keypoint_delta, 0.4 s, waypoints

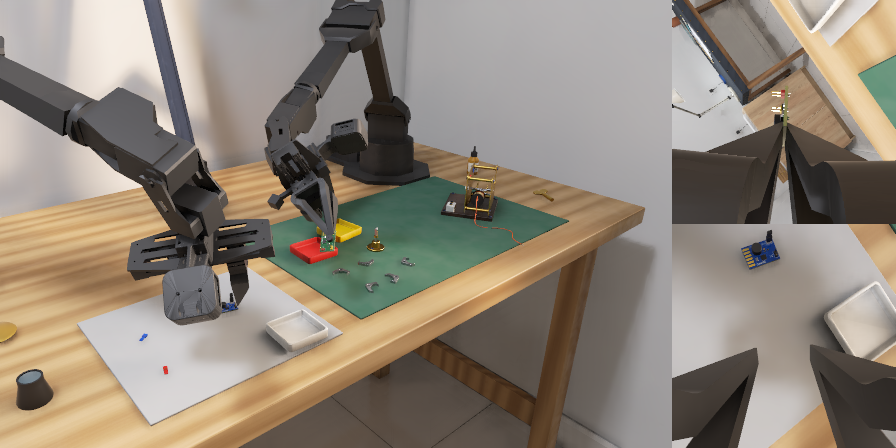R -131 349 572, 10 93 36, 98 -15 11, 30. L -6 306 691, 40 43 -81, 36 75 56, 0. Camera 420, 0 40 92, 100 -1 0

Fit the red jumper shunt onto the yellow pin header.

R460522482460506441455522464 L500500500498496498501503503
